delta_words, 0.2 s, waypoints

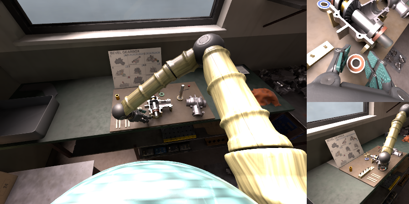R -54 692 478, 50 77 40, 62 0 -78, 50. Base. Head -2 49. Camera 735, 0 75 66, 100 0 0

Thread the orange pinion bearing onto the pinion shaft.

R up 27 away 1 ccw 2 close 12 B500500500
